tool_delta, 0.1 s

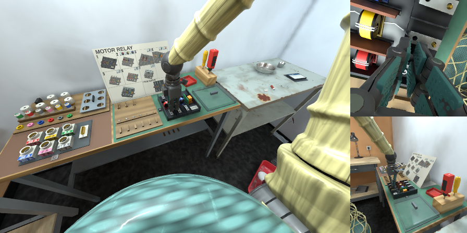R -9 426 456, 1 100 1, 36 0 -93, 8. Camera 482, 0 74 67, 100 0 0

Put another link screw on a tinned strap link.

R500500501500500500492
